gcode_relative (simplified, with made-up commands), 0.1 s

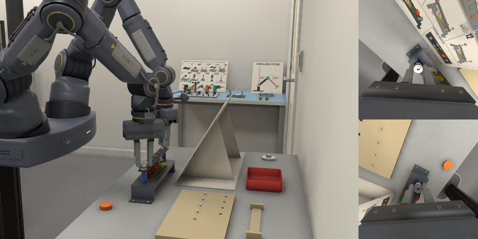R 430 -114 891, 0 -1 -100, -85 -53 1, 23. L 429 111 891, 0 -1 -100, 71 -71 0, 23. Base. Camera 782 -1205 1257, -22 95 -21, 97 22 1

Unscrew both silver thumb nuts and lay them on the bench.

T1 G91 G1 X0.4 Y0.1 Z0.1 A0.0 B0.0 C12.3 S16.3
T2 G91 G1 X0.1 Y-0.3 Z0.1 A-0.1 B-0.1 C11.9 S16.3
